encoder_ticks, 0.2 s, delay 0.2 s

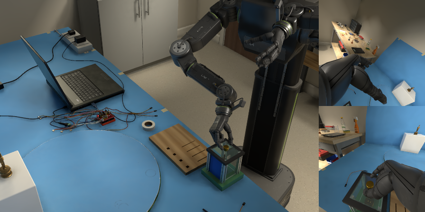R joints 63 17 -93 96 14 -59 125, 530 97 167, 14 59 -80, 97 -23 0, 21, tips 12 16 104, 13 63 105, 5 37 61, -8 34 54, -18 33 48. L joints -38 128 66 135 55 -72 172, 502 131 572, 71 -61 -36, -61 -78 12, 81, tips 13 10 103, 18 -89 104, 3 -89 105, -11 -90 102, -24 -88 86. Torso joints 783. Base. Camera 1505 604 1142, -61 -53 -59, -65 76 0
2764,2245,988,3142,2209,1375,3469,21,12,16,104,13,63,105,5,37,61,-8,34,54,-18,33,48,1619,3503,2803,3581,2675,1230,4010,81,13,10,103,18,-89,104,3,-89,105,-11,-90,102,-24,-88,86,783,0,0,2048

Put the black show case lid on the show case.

2830,2366,1003,3280,2285,1354,3444,33,12,8,104,13,70,105,5,37,62,-8,34,55,-17,32,50,1619,3504,2804,3582,2675,1229,4011,81,13,10,103,18,-89,104,3,-89,105,-11,-90,102,-24,-88,86,783,0,0,2048
